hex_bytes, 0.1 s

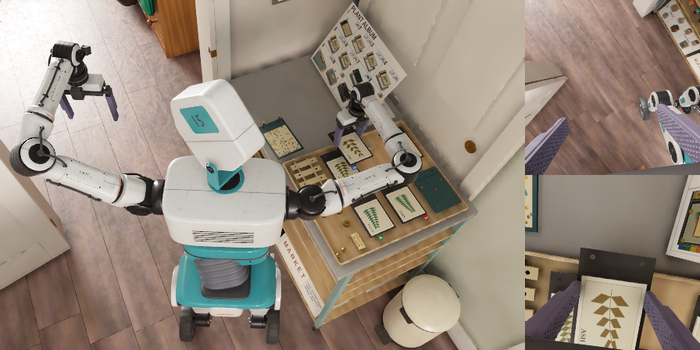R 383 1403 1026, 1 100 0, 90 -1 44, 91. L -481 1163 917, 0 100 0, 100 0 -2, 128. Base. Camera 1476, 4 85 52, 100 -4 0

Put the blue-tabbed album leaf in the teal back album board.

8BE7048018047FF7F55E1800800800800800800000800800800
